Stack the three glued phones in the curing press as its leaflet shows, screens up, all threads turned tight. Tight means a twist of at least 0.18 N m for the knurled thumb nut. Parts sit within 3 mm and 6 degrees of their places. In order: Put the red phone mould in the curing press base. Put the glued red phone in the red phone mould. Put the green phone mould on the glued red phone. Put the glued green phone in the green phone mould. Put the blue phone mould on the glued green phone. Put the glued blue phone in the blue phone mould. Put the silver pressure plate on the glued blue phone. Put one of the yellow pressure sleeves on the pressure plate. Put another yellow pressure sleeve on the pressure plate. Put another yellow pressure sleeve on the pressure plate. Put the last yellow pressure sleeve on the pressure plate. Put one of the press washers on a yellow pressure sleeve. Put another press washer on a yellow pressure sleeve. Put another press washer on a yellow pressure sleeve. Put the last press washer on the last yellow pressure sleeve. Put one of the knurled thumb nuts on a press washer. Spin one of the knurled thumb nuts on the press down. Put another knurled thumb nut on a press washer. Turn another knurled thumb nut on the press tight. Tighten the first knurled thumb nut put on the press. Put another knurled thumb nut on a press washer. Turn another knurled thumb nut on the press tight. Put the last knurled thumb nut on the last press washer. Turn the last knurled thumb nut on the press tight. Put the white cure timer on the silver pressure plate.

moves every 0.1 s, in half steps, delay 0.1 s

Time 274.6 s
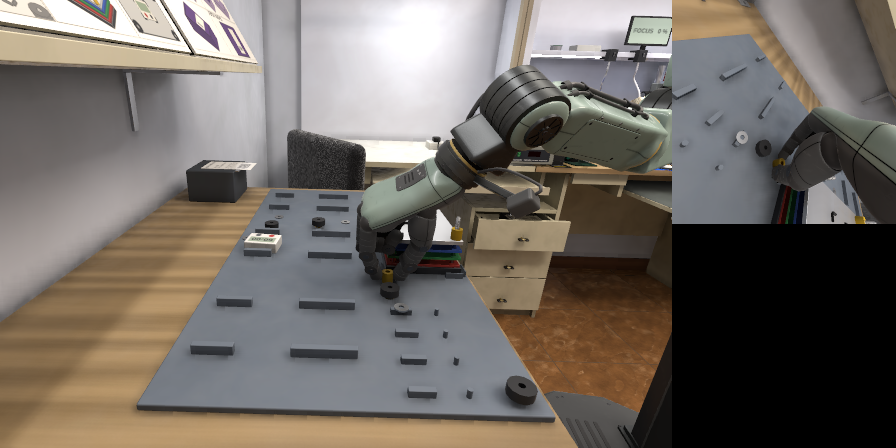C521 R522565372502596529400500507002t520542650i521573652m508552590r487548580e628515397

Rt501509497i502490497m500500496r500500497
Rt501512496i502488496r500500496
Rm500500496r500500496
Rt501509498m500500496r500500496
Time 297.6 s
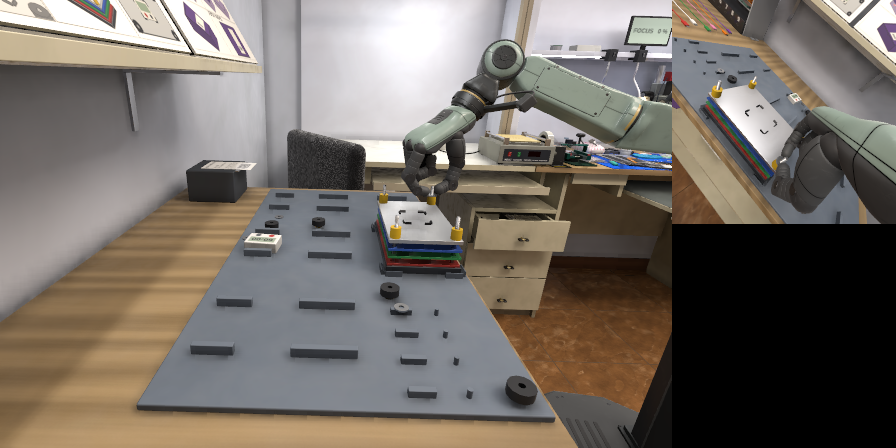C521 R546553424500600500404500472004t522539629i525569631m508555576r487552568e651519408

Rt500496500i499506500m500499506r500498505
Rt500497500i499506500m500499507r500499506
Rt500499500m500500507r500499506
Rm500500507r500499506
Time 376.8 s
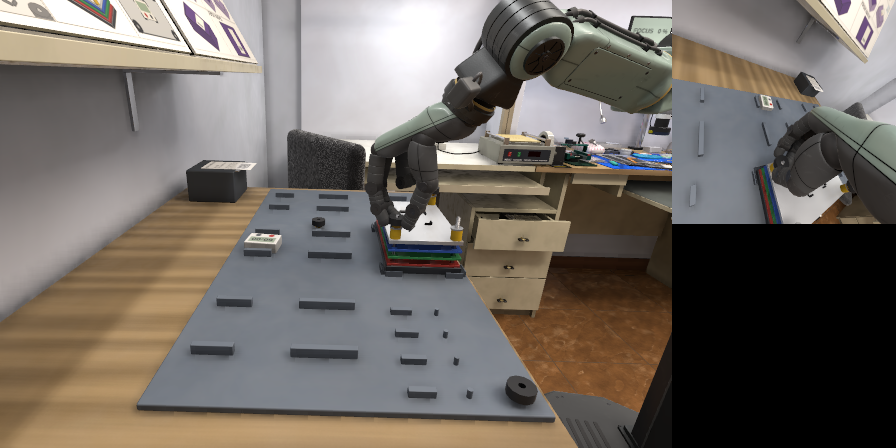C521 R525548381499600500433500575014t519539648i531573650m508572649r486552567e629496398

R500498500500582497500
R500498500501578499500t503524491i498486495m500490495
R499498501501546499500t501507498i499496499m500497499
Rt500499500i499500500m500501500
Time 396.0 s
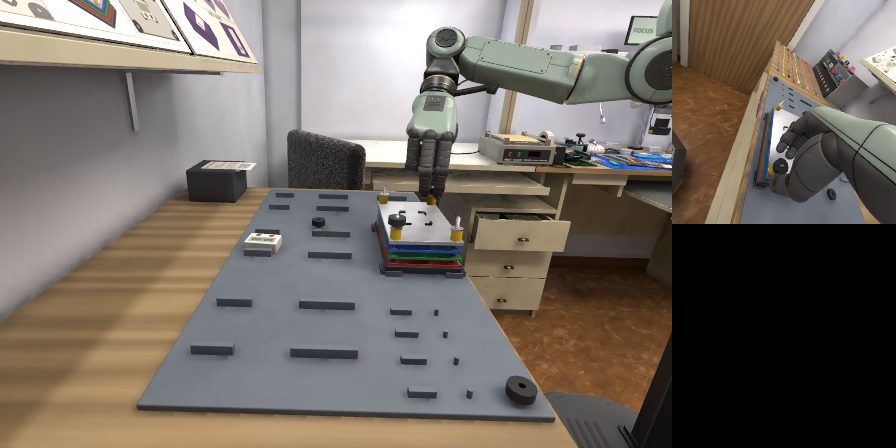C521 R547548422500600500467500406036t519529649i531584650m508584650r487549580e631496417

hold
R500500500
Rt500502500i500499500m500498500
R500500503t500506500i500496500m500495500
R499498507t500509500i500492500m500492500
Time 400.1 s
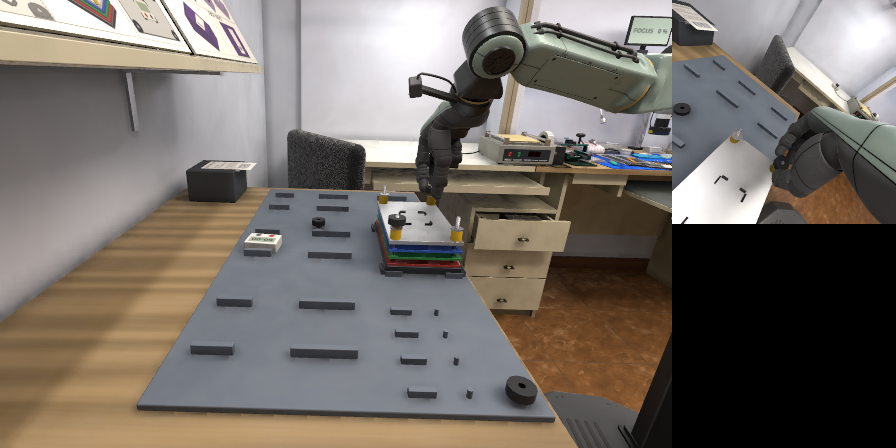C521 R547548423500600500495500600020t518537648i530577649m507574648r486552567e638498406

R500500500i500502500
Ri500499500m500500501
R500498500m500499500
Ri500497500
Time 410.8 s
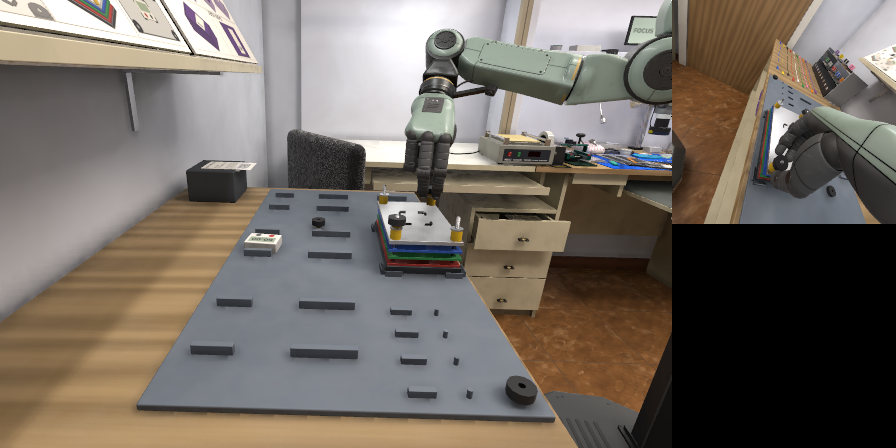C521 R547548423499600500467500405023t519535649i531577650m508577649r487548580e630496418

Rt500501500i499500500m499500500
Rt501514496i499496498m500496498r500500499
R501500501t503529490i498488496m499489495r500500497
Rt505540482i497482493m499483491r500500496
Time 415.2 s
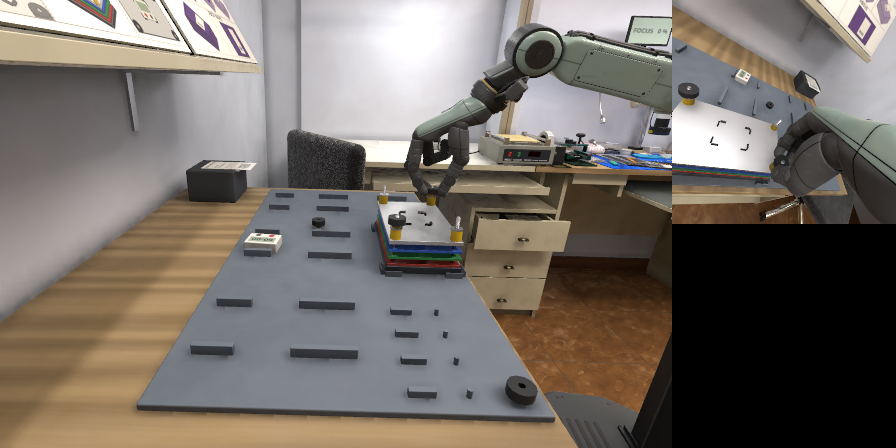C521 R548548423501600500410500544013t521540648i532572649m507572649r486551568e662498407

R499500499500546500500t507533486i496481492m500485493
R500500500500546500500t506529488i496483493m500487494r500501499
R500500500500546500500t507530488
R499500499501546499500t507534485i496481492m499485493
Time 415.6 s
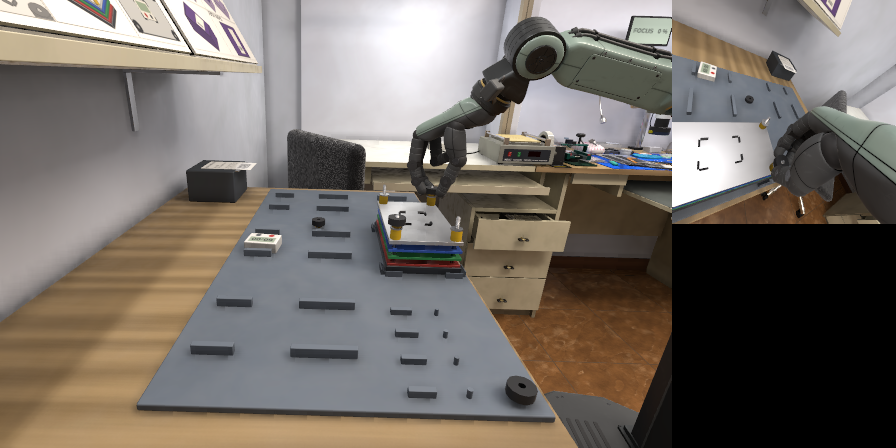C521 R548548423500600500430500572013t521540648i532572649m508572649r486552567e658499408

R499500499501546499500t507536484i496480492m499484492
R500500500499546499500r500500501
R500500500499546499500
R500500500500546500500
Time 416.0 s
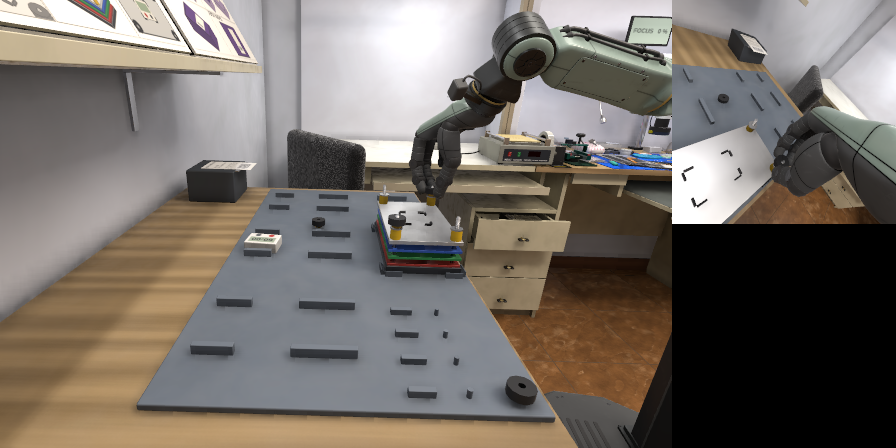C521 R548548422500600500459500591013t520540648i532572649m507572649r486552567e649499408

R500500500501546499500
R501500501500542497500
R501500501500490500500
Rt514535485m500481491
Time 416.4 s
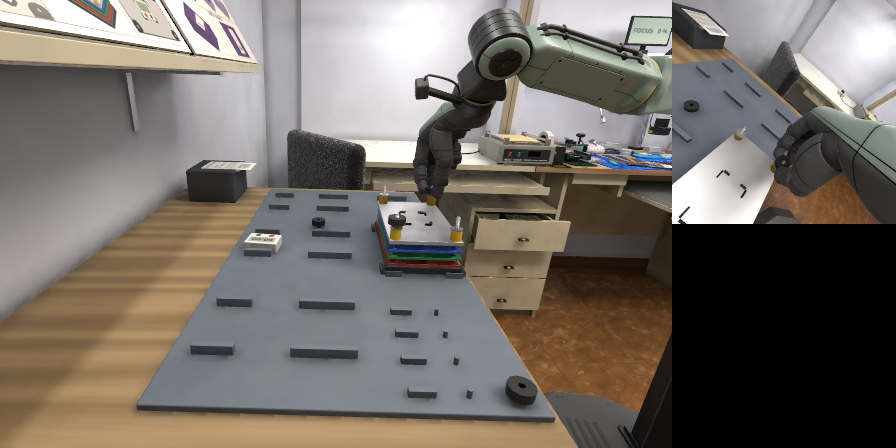C521 R547548422500600500488500599012t516541647i532571649m507573649r486552568e639498406

hold
hold
hold
R500500500500516500500
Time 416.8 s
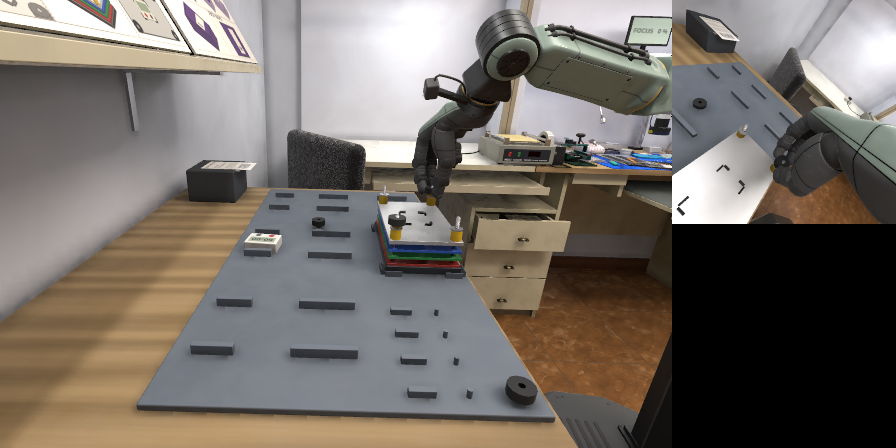C521 R547548422499600500480499598012t518541648i532571649m507572649r486552568e643498407

R500500500499532501500
R500500500500536500500
R500500500499534499500
R503498500499524499500
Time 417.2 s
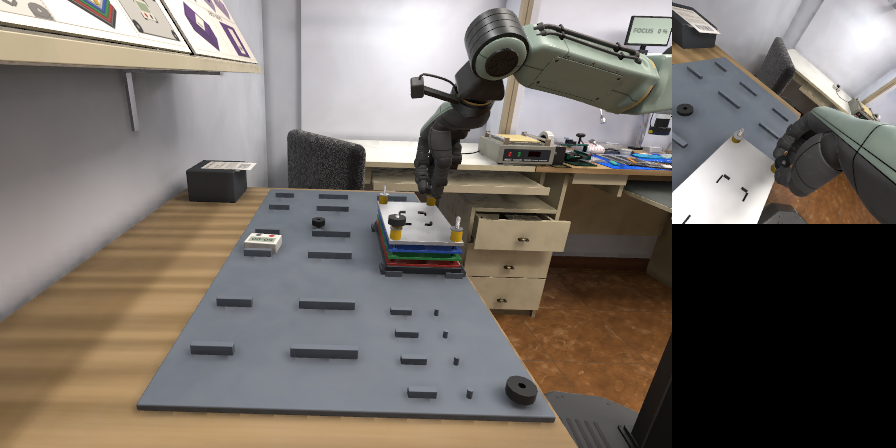C521 R547548422499600500497499600012t515541647i532570649m507574649r486552568e637498406

Rt518535484i495483492
hold
hold
Rt510519495i498491497m500489496
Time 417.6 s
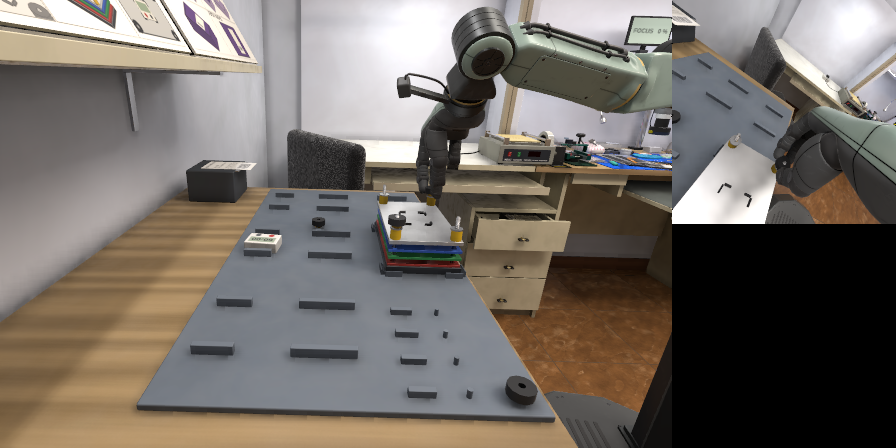C521 R547548422499600500507500600012t513541647i531569649m507574649r486552568e634497405

Rt500501500i501500500m500499500
Rt500499500m500501500
Ri500501500
Rt501500500i499501500
Rt501499500i499501500m500500499
Rt501495500i499505500m500504500r500500501
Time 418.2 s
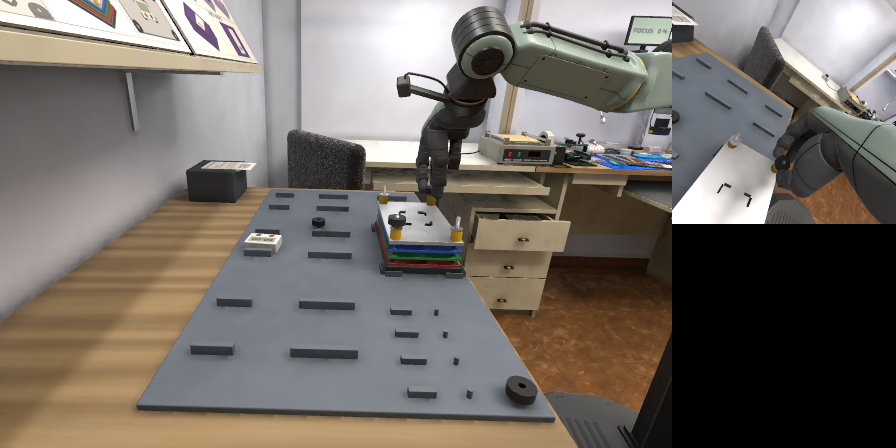C521 R547548422499600500508500600016t512539647i533571649m507577650r486552568e634497405

Rt505493500i499507500m500505500r500498505
Rt505495501i499508500m501504500r500499506
R500500500t505498501i498506500m501500500r500499506
Ri499501501m501498500r500499506
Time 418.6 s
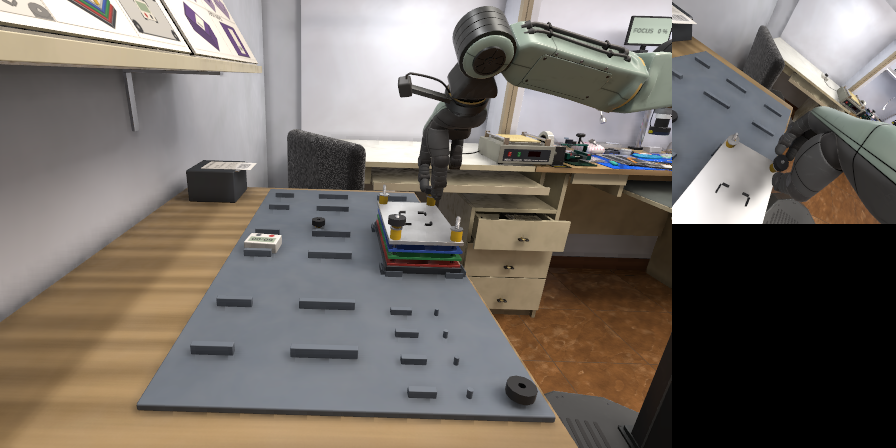C521 R547548422499600500508500600029t517533648i531579649m508582650r486551573e634497405

Rr500498505
Rr500498504
hold
R497492500
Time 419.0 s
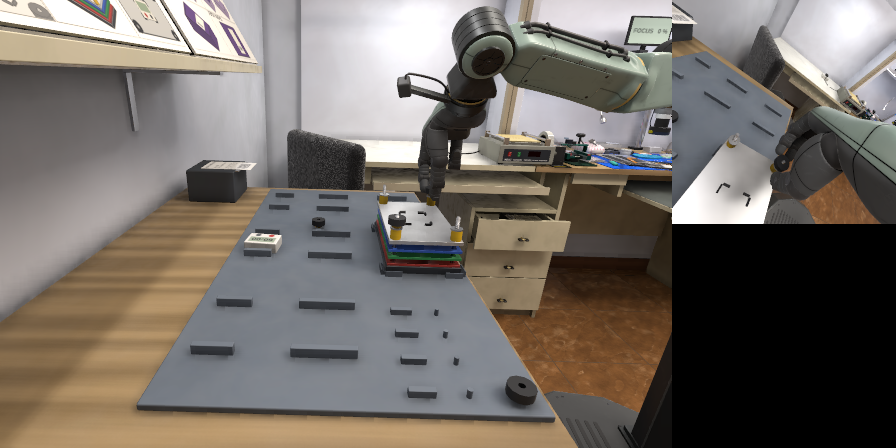C521 R547548422499600500508500600028t519533648i531580650m508580650r487549579e634497405

R492478500500496500500
R473470502500490500500
R449472504500484500500
R427482505500476500500t501497500i500503500m500503500
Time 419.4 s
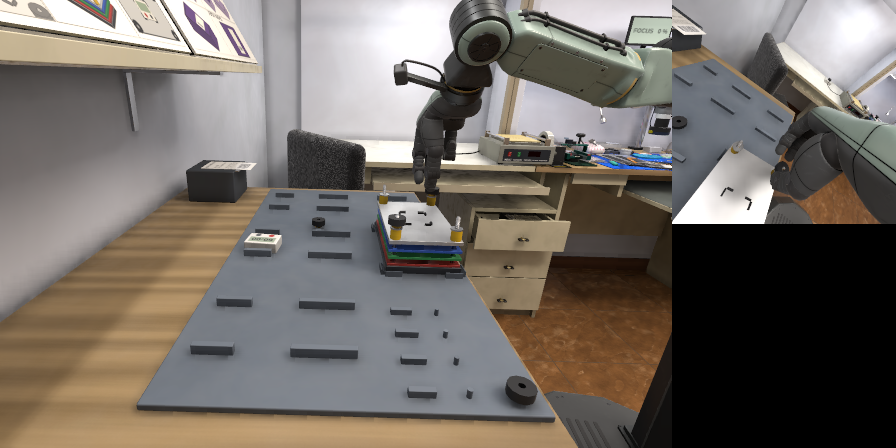C521 R543543422499600500503500600028t519533648i531579650m508580650r487548580e632497405

R410490506500468500500
R401498506500466500500
R398504506500466500500
R400512505500464503500
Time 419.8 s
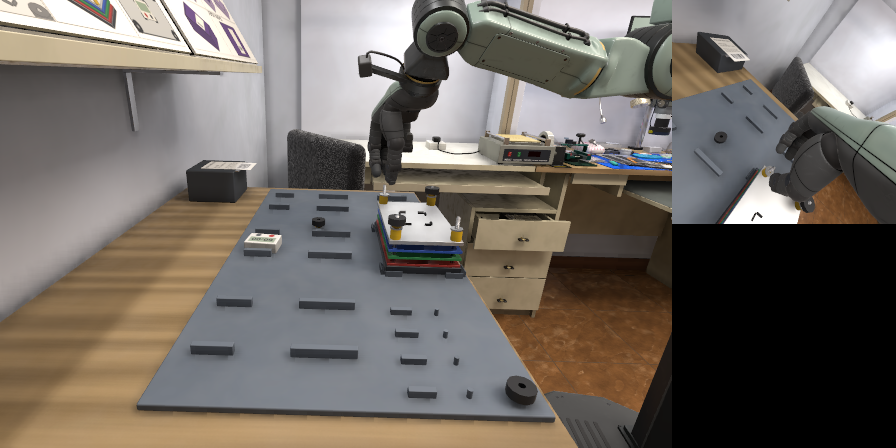C521 R523542424501600500479501598034t520530648i531582650m508582650r487548580e620494404

R401520506500466503500
R410528506500468503500
R421536505500472503500
R442540503499480501500
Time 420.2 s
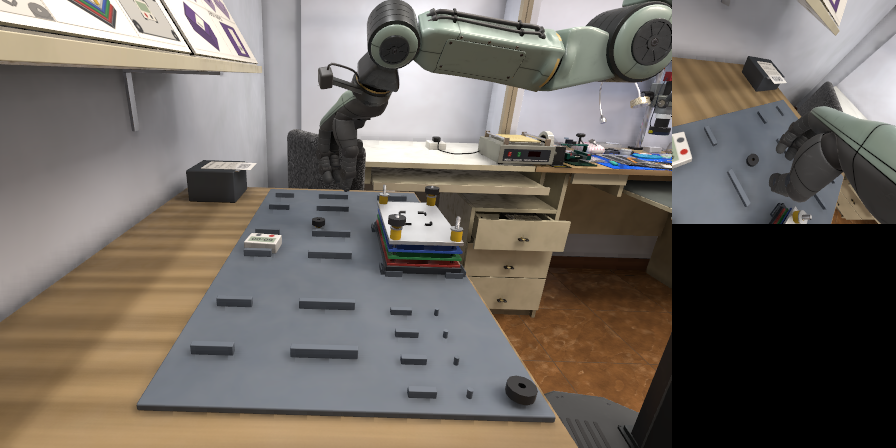C521 R502547425501600500456501590034t520530648i531582650m508583650r487548580e606489405

R466538501500488503500
R486530500500494503500
R497514500
hold
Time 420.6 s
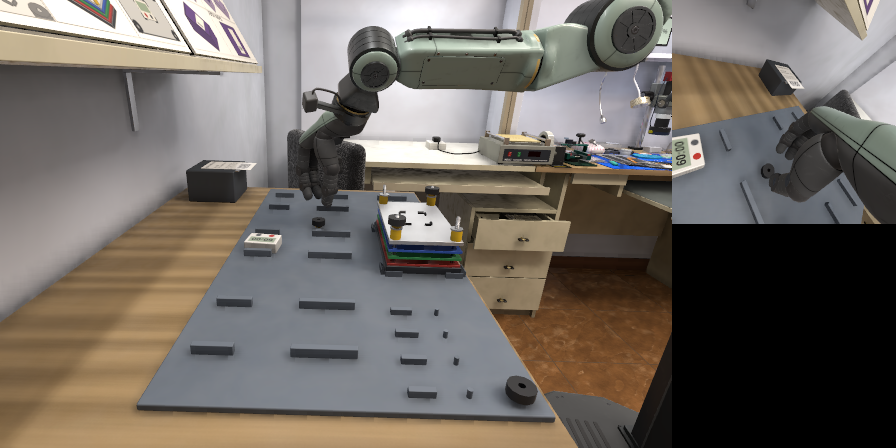C521 R495554425501600500449501586034t520530648i531582650m508583650r487548580e600485406

hold
R500502500
hold
R500508500
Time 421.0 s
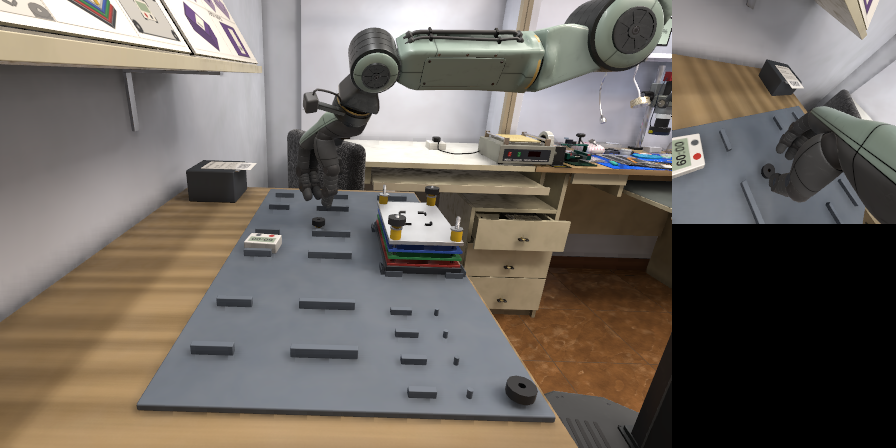C521 R495554425500600499449501586034t520530648i531582650m508583650r487548580e600485406

R499522499501498501500
R499532499
R500534500
R500530500
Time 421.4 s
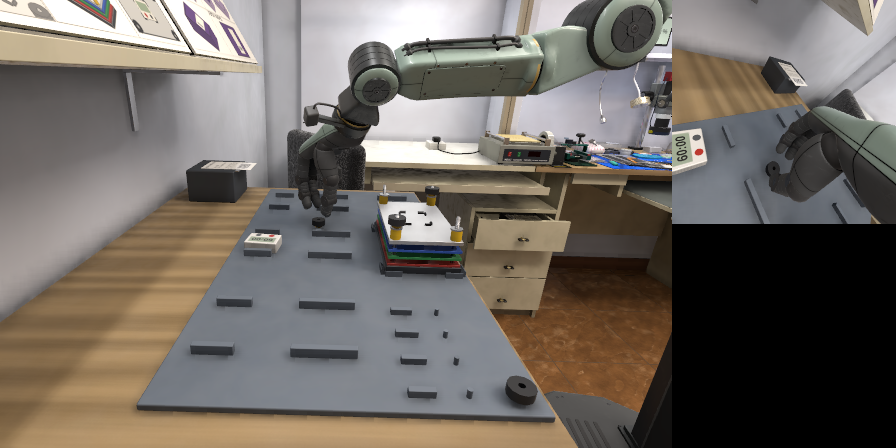C521 R495559425500600500448500585034t520530648i531582650m508583650r487548580e599485405

R500526500
R501520499
R500514500
R500510500
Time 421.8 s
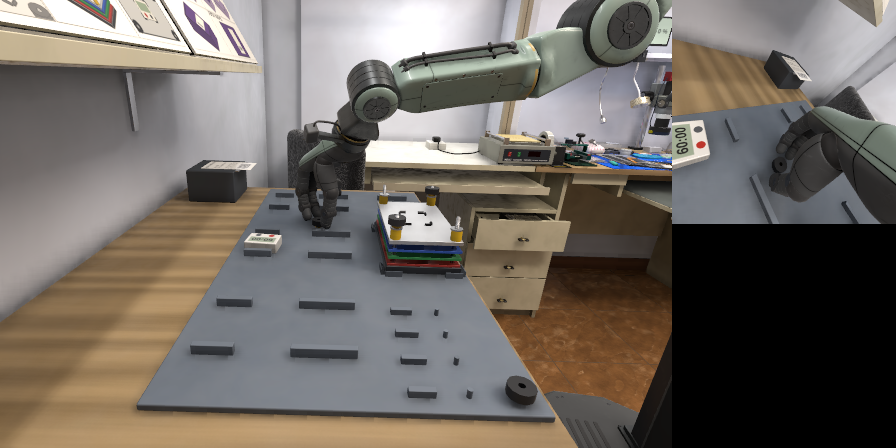C521 R495565425500600500448500585034t520530648i531582650m508583650r487548580e598484405

hold
hold
Rt500502500i500497500m500499500
Rt500505500i500494500m500495500
Ri500494500
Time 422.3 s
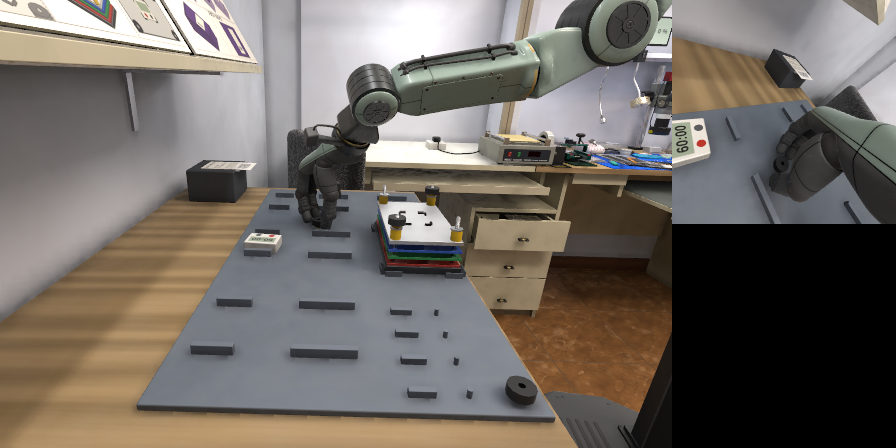C521 R495566425500600500448500585033t520530648i531582650m508582650r487548580e597484405

Rt500504500i500494500m500495500
Rt500503500i500494500m500495500
Rt500503500i500494500m500495500
Rt500504500i500494499m500495500
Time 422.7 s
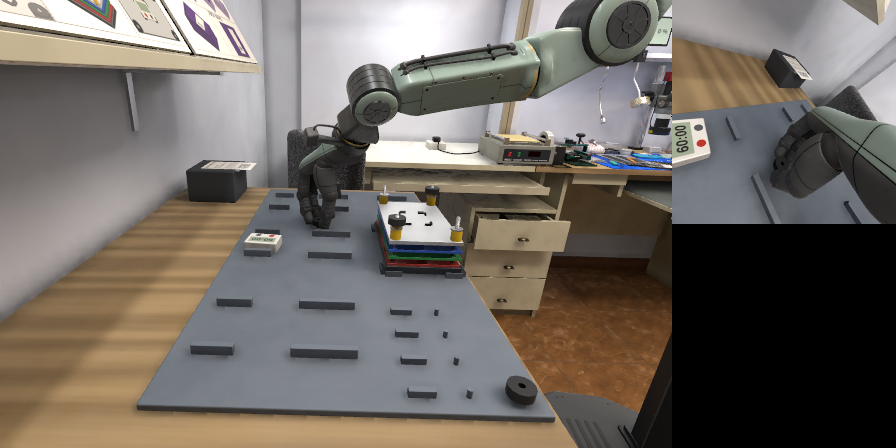C521 R495566425500600500448500585021t520535648i531574650m508576650r487548580e597484405

Rt500502499i500498499m500499499
Rt500508498i499497499m499498499r500500498
Rt501513496i499495498m499496498r500500496
hold
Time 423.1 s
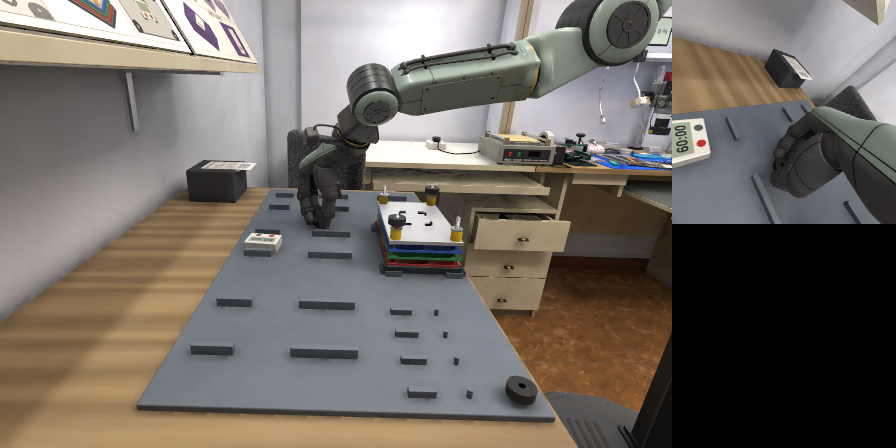C521 R495566425500600500448500585018t520536648i531571650m508574650r487548579e597484405

Rt502512497i499493498m500494498r500500496
Rr500500497
Rr500500497
Rr500501497
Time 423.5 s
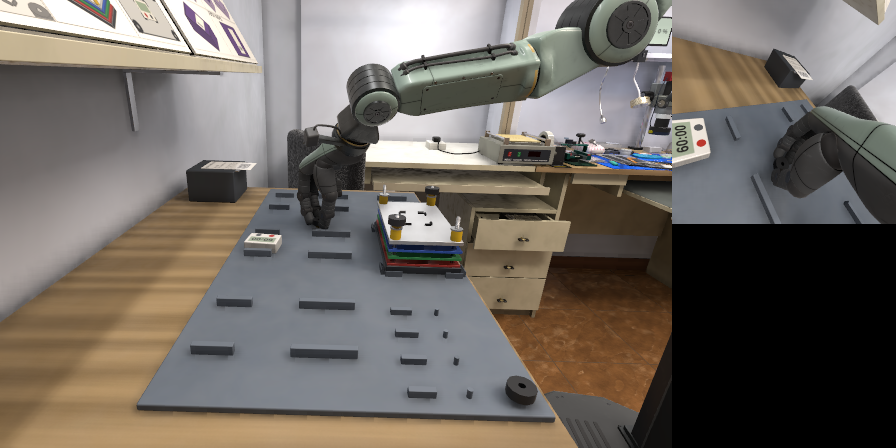C521 R495566425500600500448500585016t520537648i531571650m508574650r487548574e597484405

hold
Rt501512497r500501497
R500498500
R503486500r500501497
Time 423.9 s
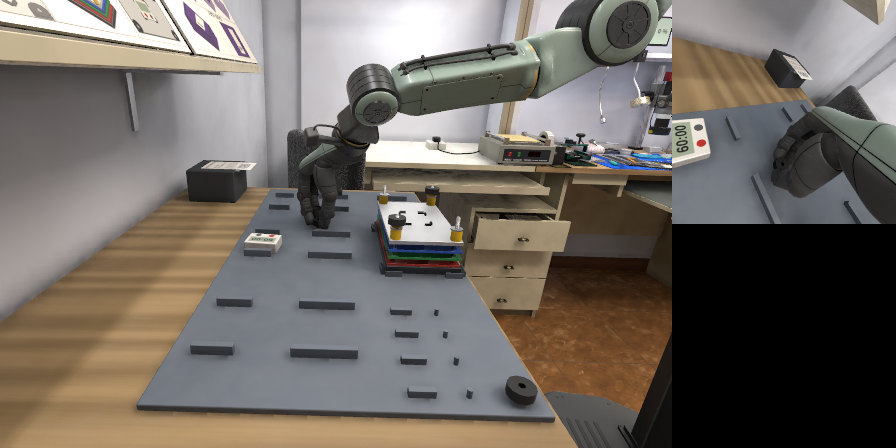C521 R495566425500600500448500585016t520537648i531571650m508574650r487549570e597484405

R506472500500498500500
R517456499500492500500
R531448499500488500500r500501499
R542448496500484500500
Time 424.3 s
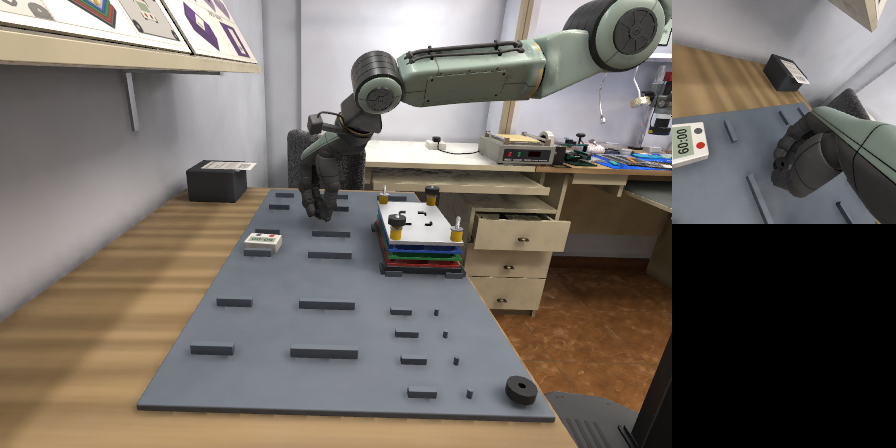C521 R497560425499600500446500584016t519537648i531571650m508574650r486550568e602486406

R549450497500480500500
R555454497500478500500
R565456495500474500500
R572458493500470500500
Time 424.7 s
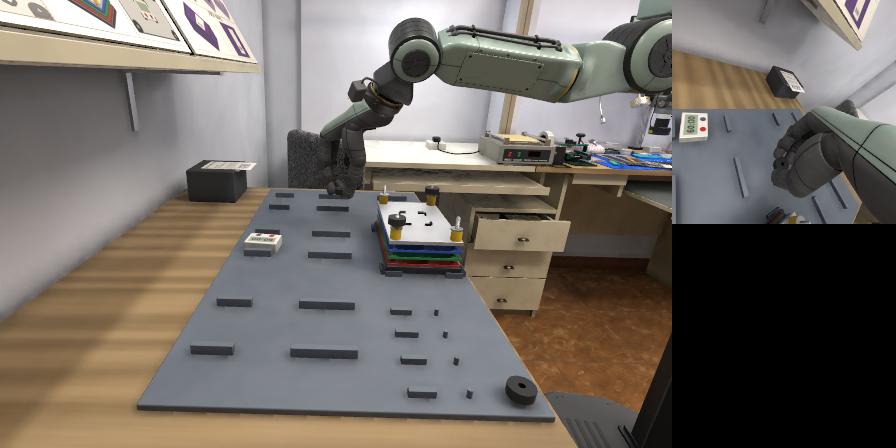C521 R507548424499600500434499575016t519537648i531571650m508574650r486551567e617493407

R569468493500472500500
R562480495500476500500
R544494497500482500500
R527504498500488500500
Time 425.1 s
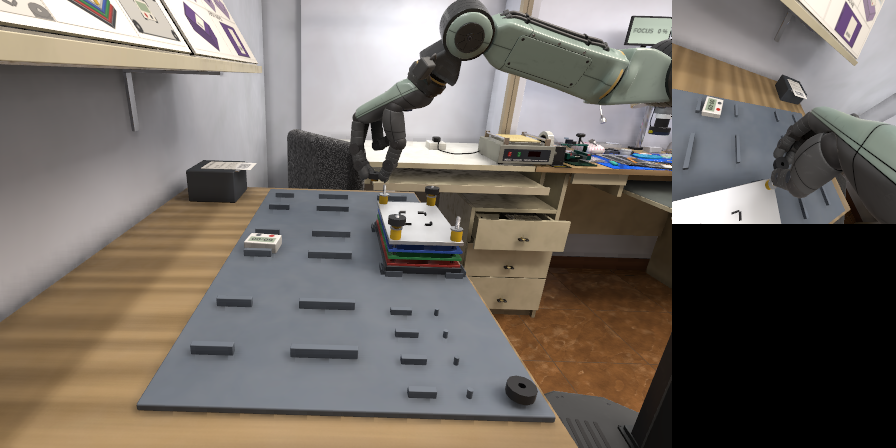C521 R522541423498600500420498560016t519537648i531571650m508574650r486551567e635498408

R511506500500494500500
hold
R500500500
hold
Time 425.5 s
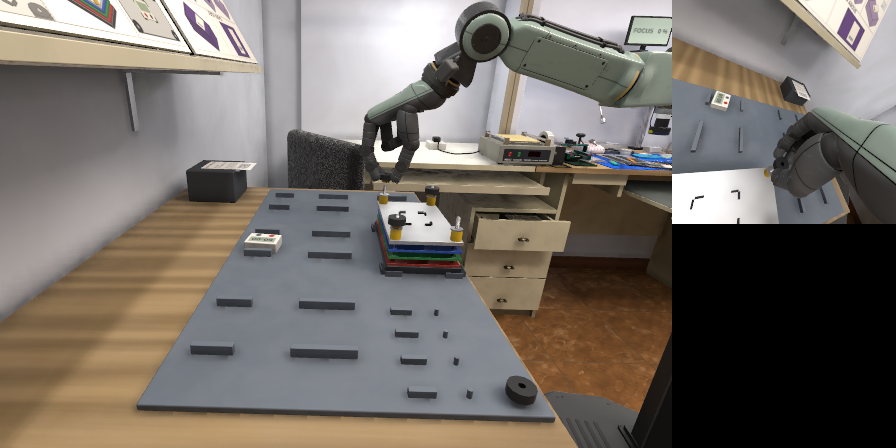C521 R526542423498600500417498556016t519537648i531571650m508574650r486551567e640498408

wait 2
R499504499
R499508499
R500510500
R500510500
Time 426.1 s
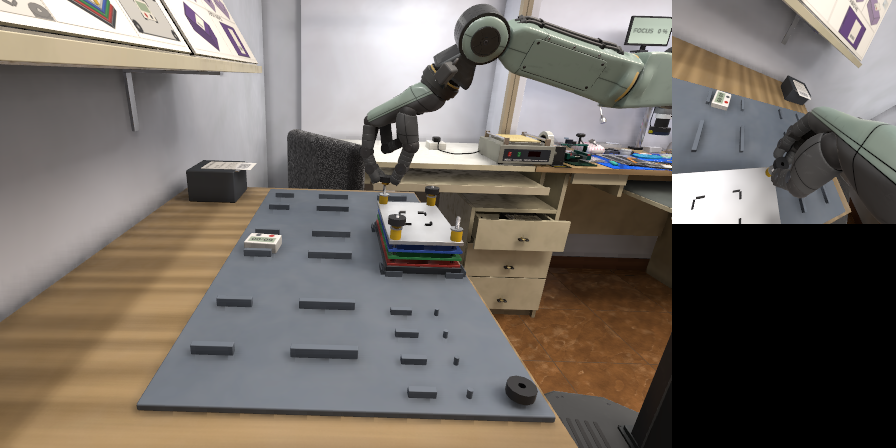C521 R525543422498600500417498556016t519537648i531571650m508574650r486551567e640498408

R500510500
R501512501
R500500500
Rt502512497i498493498
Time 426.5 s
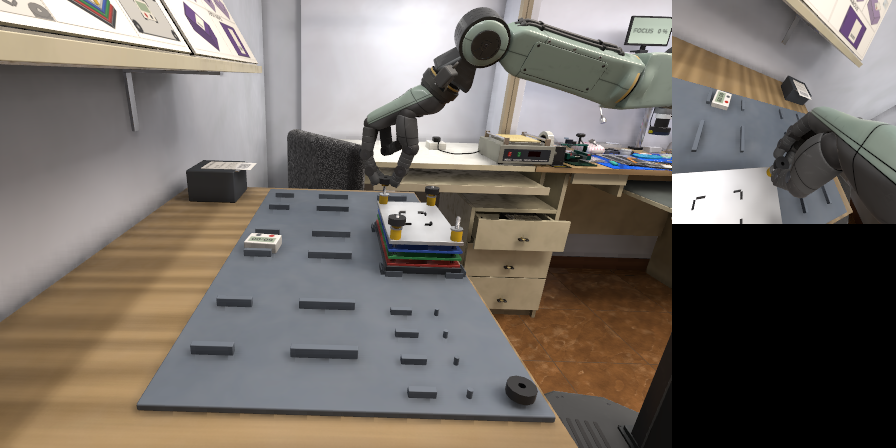C521 R525544422497600500417497556016t519537648i531571650m508573649r486551567e640498408

hold
R501500501
hold
hold
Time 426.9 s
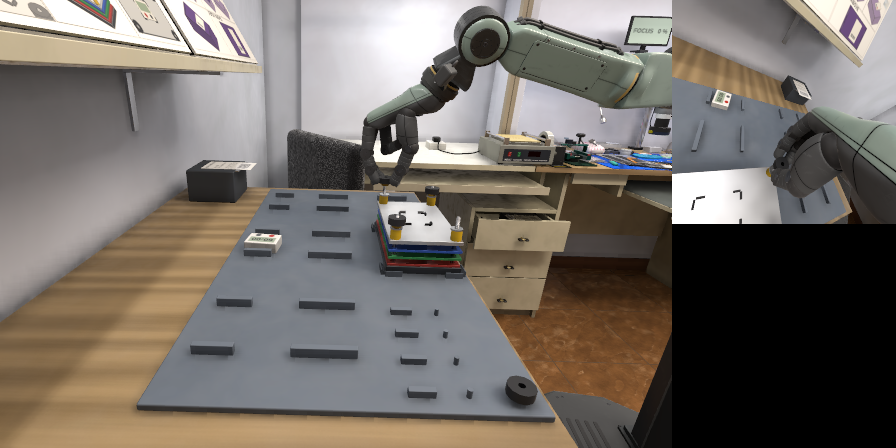C521 R525543422498600500417498556016t520537648i530571650m508573650r486551567e640498408

hold
R500494500
R500488500
R500490500
hold
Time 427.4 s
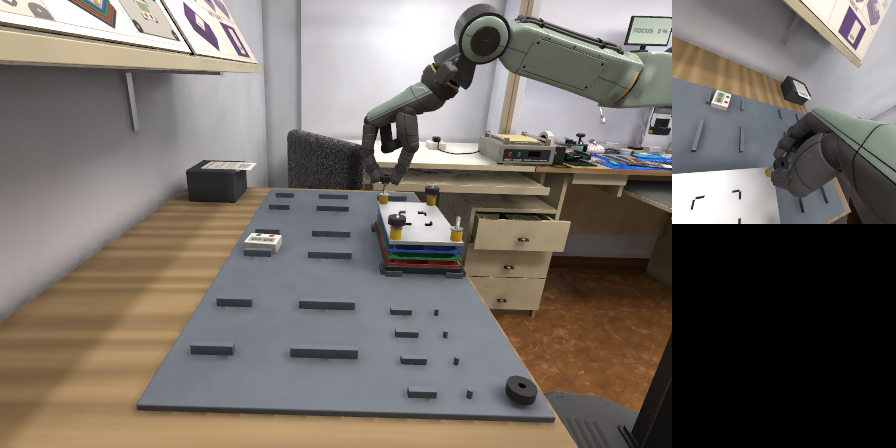C521 R525542422498600500417498556016t520537648i530571650m508573650r486551567e640498408

hold
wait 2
R500502500
R499504501
R497506500
